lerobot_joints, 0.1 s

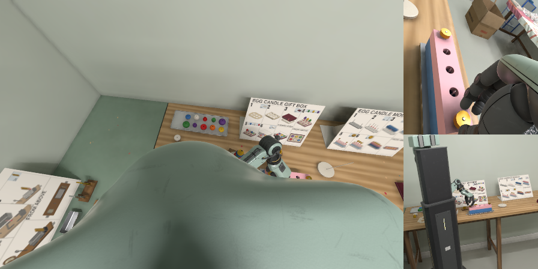R joints 67 2 113 -38 -104 67, 134 -431 915, 0 0 -100, -85 -53 0, 23, tips 16 34 148, 31 73 149, 7 78 150, -13 51 68. Torso joints 725. Base. Camera 90 -15 1684, 43 -10 -90, -23 -97 0
{"j1.pos": 67.0, "j2.pos": 2.2, "j3.pos": 112.9, "j4.pos": -37.9, "j5.pos": -104.4, "j6.pos": 67.5, "grip.pos": 20, "thumb_x.pos": 15.9, "thumb_y.pos": 33.8, "thumb_z.pos": 147.7, "index_x.pos": 31.1, "index_y.pos": 73.1, "index_z.pos": 149.2, "middle_x.pos": 7.1, "middle_y.pos": 77.9, "middle_z.pos": 149.9, "ring_x.pos": -13.3, "ring_y.pos": 51.2, "ring_z.pos": 67.6, "t1.pos": 725.0, "forward.pos": 0.0, "left.pos": 0.0, "turn_left.pos": 0.0}

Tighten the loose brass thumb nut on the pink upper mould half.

{"j1.pos": 67.0, "j2.pos": 2.7, "j3.pos": 113.7, "j4.pos": -38.1, "j5.pos": -105.6, "j6.pos": 66.6, "grip.pos": 35, "thumb_x.pos": 18.9, "thumb_y.pos": 24.7, "thumb_z.pos": 148.7, "index_x.pos": 31.1, "index_y.pos": 86.1, "index_z.pos": 150.2, "middle_x.pos": 8.1, "middle_y.pos": 87.9, "middle_z.pos": 149.9, "ring_x.pos": -13.3, "ring_y.pos": 48.2, "ring_z.pos": 75.6, "t1.pos": 725.0, "forward.pos": 0.0, "left.pos": 0.0, "turn_left.pos": 0.0}
